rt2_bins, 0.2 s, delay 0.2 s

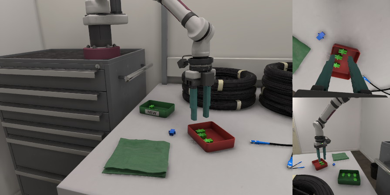R 539 128 828, 6 0 -100, 6 100 0, 34. Camera 978 -285 1085, -84 44 -32, 47 88 -3

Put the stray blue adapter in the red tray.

0 115 110 124 127 132 174 115
